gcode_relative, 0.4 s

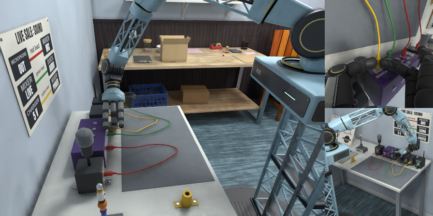R 717 -122 42, -9 65 -75, -12 75 66, 3, tips 0 -16 160, 30 99 175, 0 11 160, -30 94 176. Base. Camera 544 669 572, -4 -88 -48, -100 2 3

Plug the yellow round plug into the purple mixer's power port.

G91 G1 X8.8 Y1.7 Z-0.2 A0.0 B0.0 C0.0 S0.0
